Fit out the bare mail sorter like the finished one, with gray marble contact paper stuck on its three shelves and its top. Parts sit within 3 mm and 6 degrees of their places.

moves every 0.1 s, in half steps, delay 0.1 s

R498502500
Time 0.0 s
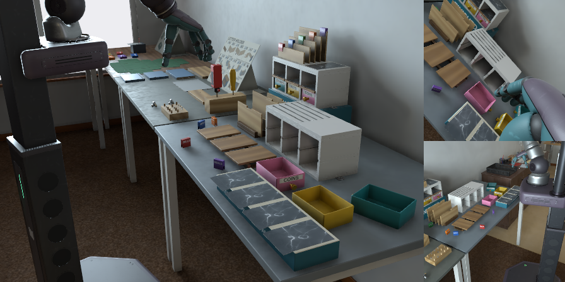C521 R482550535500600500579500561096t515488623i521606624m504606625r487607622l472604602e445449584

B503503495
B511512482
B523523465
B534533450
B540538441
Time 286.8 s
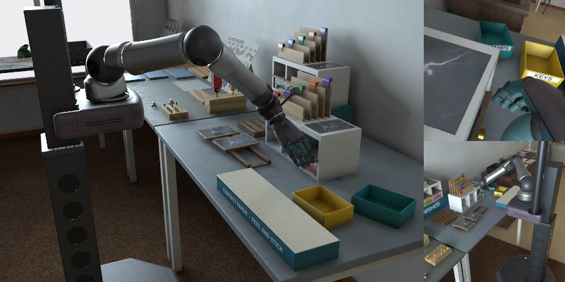C521 R570637572539591516531503405077t515501625i521593626m504593625r488595622l473595607e493543533

R477498492
Ri500505499
hold
hold
hold
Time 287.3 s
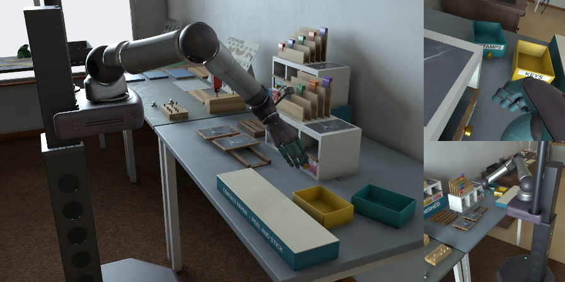C521 R566636570539591515531503405079t515500625i521594625m504594625r488595622l473595607e491541531

Rt500498500i500502500m500501500r500498500
Rt500495499i501506500m501504500r500482497l500493502
Rt500491499i502509500m502508500r501455480l503466500
Rt500490498i502509499m502510500r502449456l507446479
Rm502509500r502466450l505453455
Rm501505500r501487467l503479453
Rr501498489
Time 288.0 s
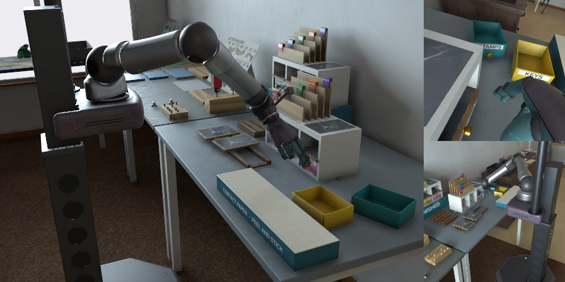C521 R566636570539591515531503405096t515489623i523605624m506604625r489541582l479541589e491541531

Rr500500498l500501493
Rr500500498l501500498
Rl500500498
Rr500500498
Rr500500498
hold
hold
Rr500501499
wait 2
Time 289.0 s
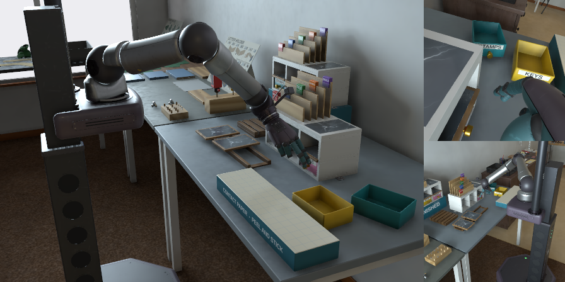C521 R566636570539591515531503405096t515488623i523606624m506606625r490540566l478539560e491541531

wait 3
R503492477496498506500t500516502i500489501m500489500
R507486449489496511500t500518502i500488501m500488500
R511484413484494518500t500516501i500487500m500489500e476470480
R515488390479490522500t500511500i501489500m500488500e472472475
R515492375476488525500t500512500i501488500m500488500e474478474
R517494369475488528500t500515500i500488500m500488500e479482481
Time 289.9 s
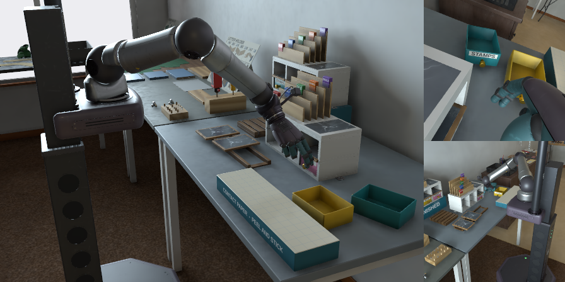C521 R567634558531595509534498406070t515506625i523590625m506593626r490540566l478539560e489538528

R520494370473488529500t500513500i500488500m500488500e484484487
R520496377474490526500t500510500i500488500m500488500e491492493
R517498395477490523500t500507500i500488500m500488500e497498497
R513502421480492519500t500502500i500495500m500494500
R507504454t500503500i500496500m500494500
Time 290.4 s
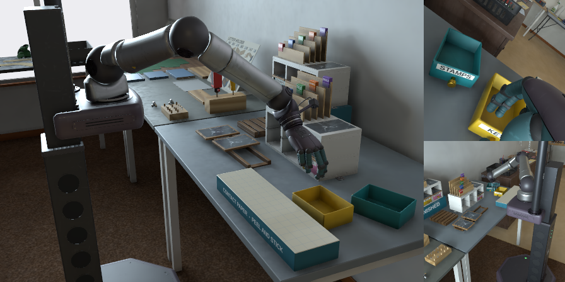C521 R571633531511599493543489410033t515524625i524571626m506573626r490540566l478539560e486537525

R502502480t500507498i499496499m500496498r500500499
Rt500501500i500499500m500499500r500499500
Ri500499500m500499500r500499500
R498500501
Rt500499500
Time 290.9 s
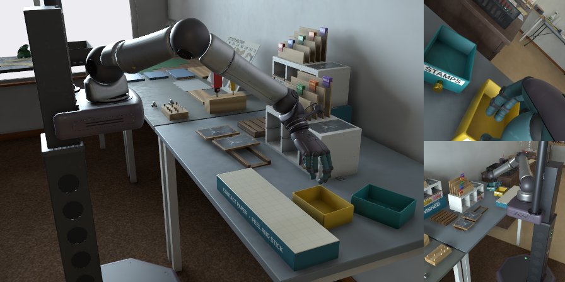C521 R572634525506599488546486412026t515527624i524567625m506568625r490540566l478539560e486538525

R493508505r500501500
R486520512i500501500
R483534516
R486542512
R492546508
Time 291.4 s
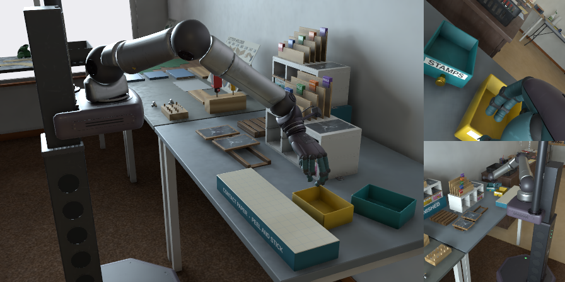C521 R570637527507599488545486412026t515526624i524568625m506567625r490540566l478539560e487539526

R495548504
R499538503
R498524501
hold
hold
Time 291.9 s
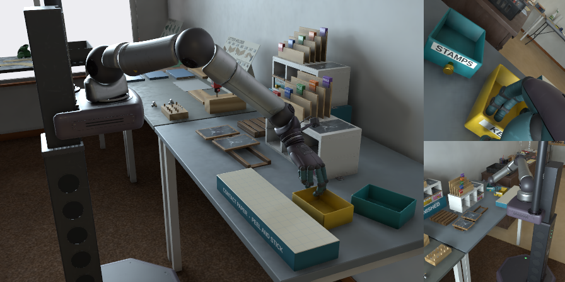C521 R570645527507599488546486412026t515526624i524568625m506567625r490540566l478539560e489544526

hold
Rt500505500i500495500m500495500
hold
Ri500495500m500495500
Rt500504500i500495500m500495500
Rt500504500i500495500m500495500
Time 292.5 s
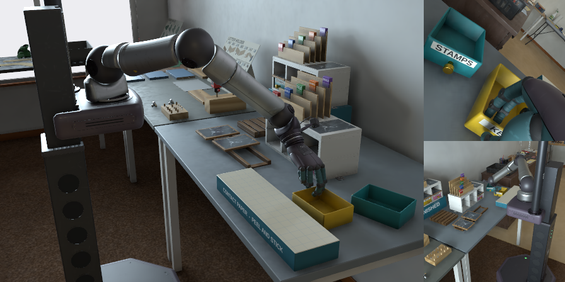C521 R570645527507599488546486412016t515531624i524563625m506562625r490540566l478539560e489544526

Rt500504500i500495500m500495500
Rt500504500i500494500m500495500
Rt500504500i500495500m500495500
Rt500504500i500494500m500495500
Rt500504500i500495500m500495500
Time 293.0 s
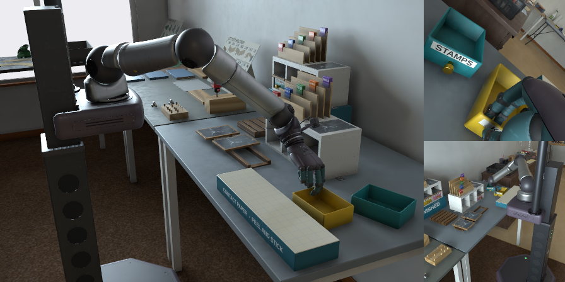C521 R570645527507599488546486412003t515537624i524555626m506554626r490540566l478539560e489544526

Rt500502499i499498499m500498499
Rt501509497i499496498m500497498r500500498l500501499
Rt501515494i498494497m499495496r500500497l501500497
Rt502516494i498493497m499493496l501501497
R498496501t501516494i498492497r500500497
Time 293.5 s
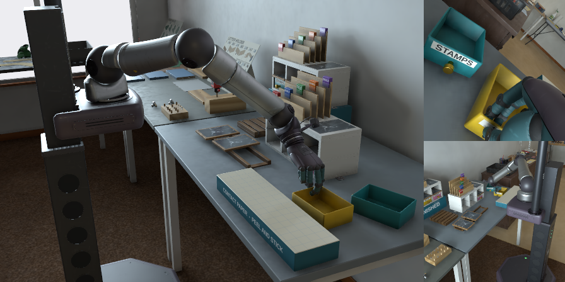C521 R570645527506599488546486412000t515538624i524553626m506553625r490540564l479539558e489544526

R498480501r500500497l501501498
R498458501l500500498e484464494
R498430501t502515495r500500497l500500498e479452491
R498410501
R498390501m499492496r500501497l500501498
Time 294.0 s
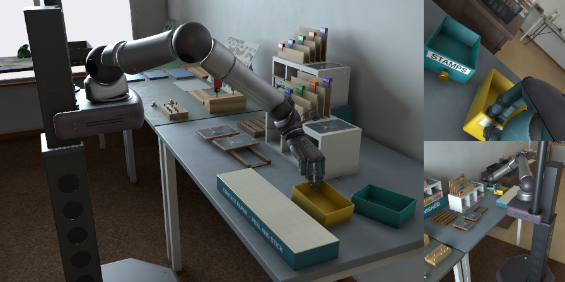C521 R570637527507599488545486412000t515539624i524553626m506553626r490540560l479540554e488540526

R498380501
R498376501498500501500
R499382503t502514495m500491495r500501498l500501498e463430505
R498400501
R498424501
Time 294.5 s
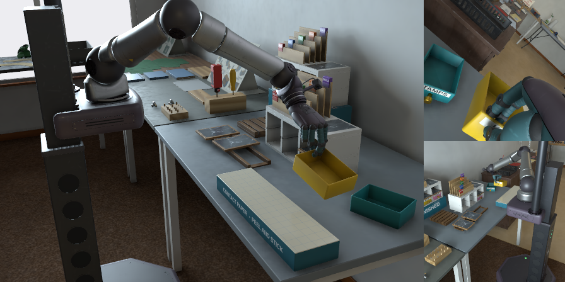C521 R570613527506599488546486412000t515539624i524553626m506554626r490542557l478541552e481526526

R496454502r499501499
hold
hold
hold
hold
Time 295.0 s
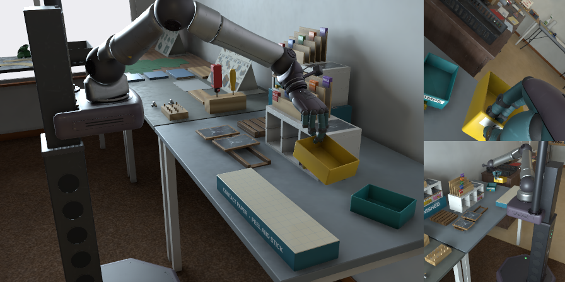C521 R570605527506599488546486412000t515539624i524553626m506554626r490542556l478542551e478521526

B498497500
B493486500
B485472500
B479459500
B475452499
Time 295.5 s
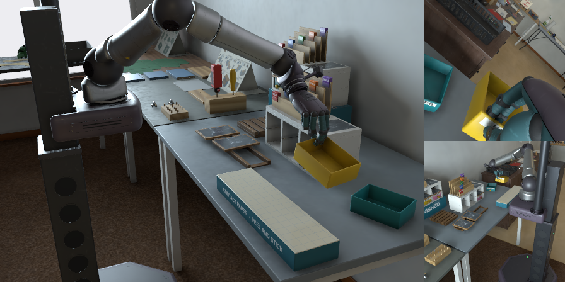C521 R569605520506599487546486412000t515539624i524553626m506554626r490542556l478542551e477520520

B475452499
B479458500
R500500504 B485470500
B492485500
hold
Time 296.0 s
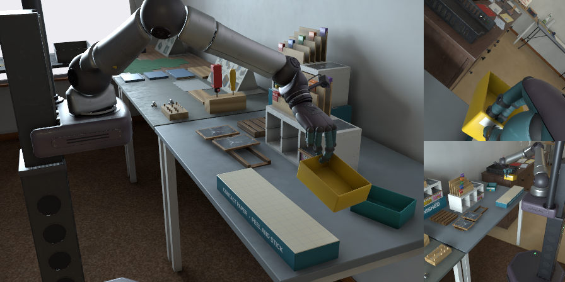C521 R566605494506599488545486412000t515539624i524553626m506554626r490542556l478542551e474521495

hold
hold
hold
hold
hold
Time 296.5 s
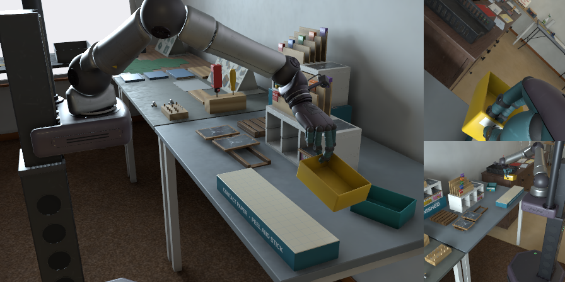C521 R566605495506599488545486412000t515539624i524553626m506554626r490542556l478542551e474521494

hold
R494496507500490500500
R492494512501480497500
R486494523501470497500
R480498534502464495500t502513495i498491496m499490494
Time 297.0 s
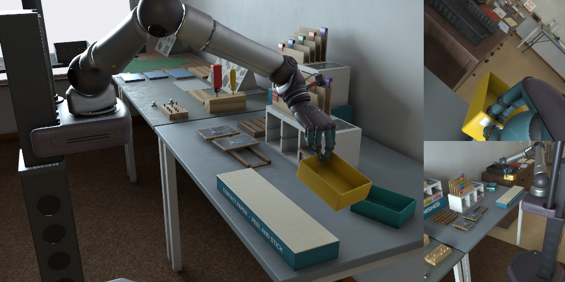C521 R566604496507599488551486415000t515539624i524553626m506554626r490542556l478542551e473520493

R474504546502462495500
R469508554502460495500
R465512560500460496500e467478488
R463514567500460494500e469482489
R462516570500462494500e472484490
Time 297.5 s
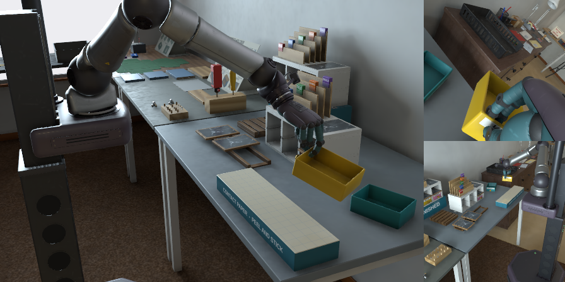C521 R560606506513599492572485433000t515539624i524553625m506553625r490542556l478542551e466515490

R460518571500462494500e477486492
R459520573500460494500e479490491
R458520576500460494500e484494492
R457522579500460494500e485498491
R457522579497462493500e492504492
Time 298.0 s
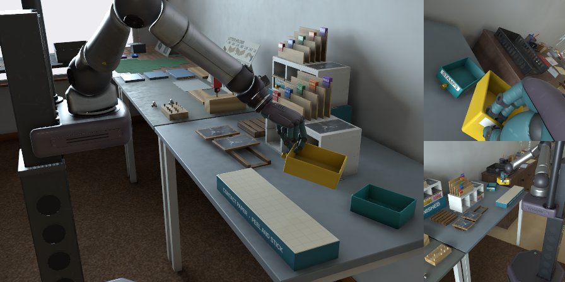C521 R553609522519598496588481456000t515539624i524553625m506553625r490542556l478542551e462514488

R456522581497462493500e494508490
R456522581499462492500e497512488
R455522584499460492500e500514489
R453524585499460492500e504520490
R454526587497460493500e511526491
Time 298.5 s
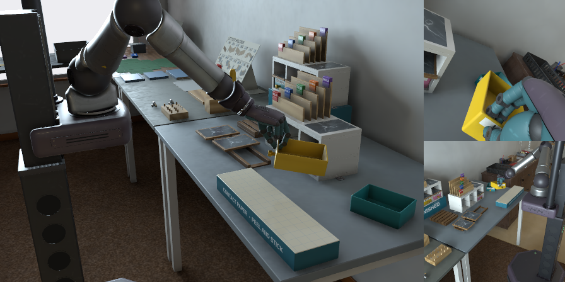C521 R544614539525597501595476483000t515539624i524553625m506553625r490542556l478542551e462518485

R453528589496462491500
R453528591496462491500
R452528592498462490500e526536500
R451530594498462490500e529540503
R451530596498462490500e535544507
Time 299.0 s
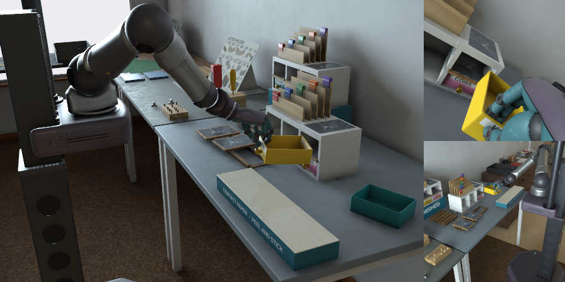C521 R535619558530595506595470510000t515539624i524553625m506553625r490542556l478542551e468526483

R452534598496462491500e544546516
R454536597496462491500
R458540596497462488500
R467542592497462488500
R481544575497466488500
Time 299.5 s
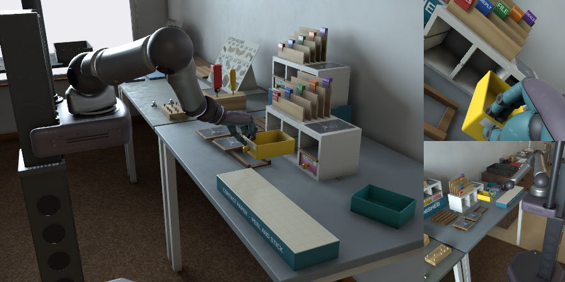C521 R526626579534593513586464537000t515539624i524553625m506553625r490542556l478542551e478538487

R495540556496472491500e527538517
R500530532498482494500e513526510
Re503508501
hold
hold
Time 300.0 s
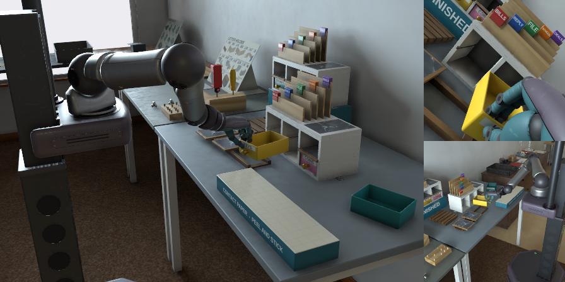C521 R525633589536592517577461550000t515539624i524553625m506553625r490542556l478542551e484548491

hold
R508510503503502501500
R515520505502504504500
R522524506502504504500
R523520508502504504500
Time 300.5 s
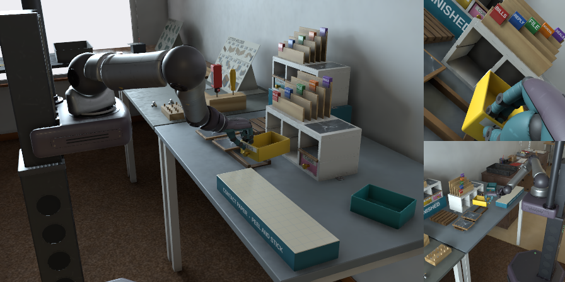C521 R526635589535592517578461549000t515539624i524553625m506553625r490542556l478542551e484549491

R525512507
R523506508
R522502502
R519500494t503513495i497491496
R514500486
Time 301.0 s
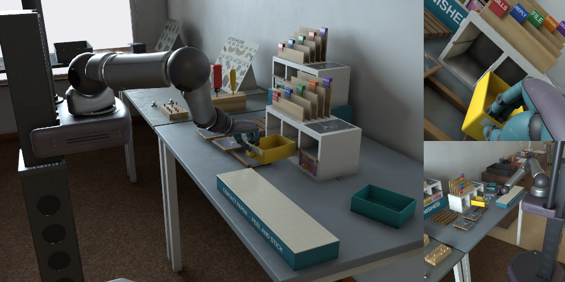C521 R532637590534593517579462548000t515539624i524553625m506553625r490542556l478542551e487550494

R510500483
R507502486500504500500
R506502493500506500500
R503502507500512500500
R501500517499514498500
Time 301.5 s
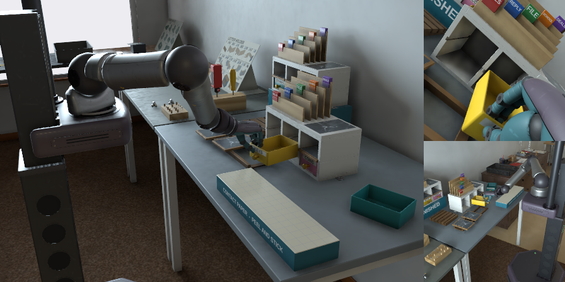C521 R534637588534593516580463546000t515539624i524553625m506553625r490542556l478542551e486550493

R499500524499518498500e523502529
R499500524499518498500
R501500523500518500500
R506500524500516500500
R512500523
